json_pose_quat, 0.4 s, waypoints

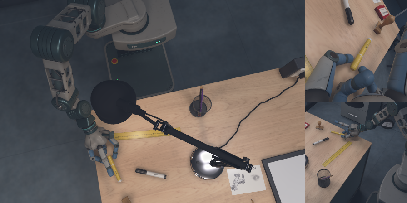R 635 -233 17, 74 19 -64, 25 -97 0, 25, tips 0 -22 157, 128 0 134, 0 22 157, 23 0 98. Camera 694 -45 1011, -26 5 -97, 23 97 -1
{"arm": {"position": [0.635, -0.233, 0.017], "rotation": [0.053, -0.899, -0.114, -0.418], "gripper": 0.025, "thumb": [0.000, -0.022, 0.157], "index": [0.128, 0.000, 0.134], "middle": [0.000, 0.022, 0.157], "ring": [0.023, 0.000, 0.098]}}

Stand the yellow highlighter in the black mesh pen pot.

{"arm": {"gripper": 0.012, "thumb": [0.000, -0.013, 0.157], "index": [0.129, 0.000, 0.135], "middle": [0.000, 0.015, 0.157]}}
